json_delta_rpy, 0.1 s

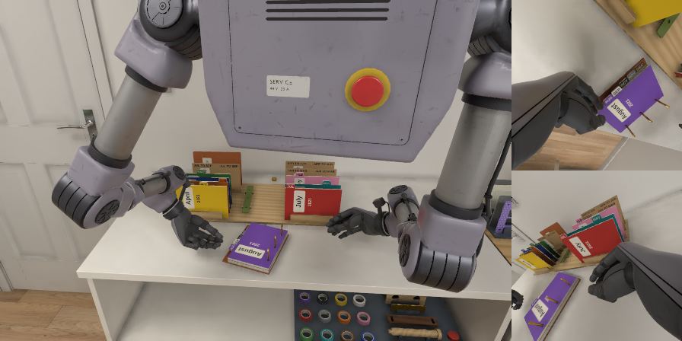R 352 -31 82, -19 86 -47, 98 13 -15, 4, tips 15 37 125, 21 57 125, 5 57 125, -12 57 122, -30 58 110. L 249 282 65, -9 -96 -26, -22 -24 95, 9, tips 15 -36 124, 22 -60 125, 5 -58 125, -12 -42 57, -28 -40 52. Base. Camera -479 -27 690, 86 23 -46, 25 -97 -2

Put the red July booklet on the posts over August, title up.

{"left": {"position": {"x": 7.2, "y": -0.8, "z": 9.9}, "rotation": {"roll": 1.0, "pitch": -3.2, "yaw": -0.9}, "grip": 0.10, "thumb": {"thumb_x": -0.1, "thumb_y": 1.3, "thumb_z": 0.1}, "ring": {"ring_x": 0.1, "ring_y": 0.0, "ring_z": 1.6}, "little": {"little_x": 0.1, "little_y": 0.5, "little_z": 1.9}}}
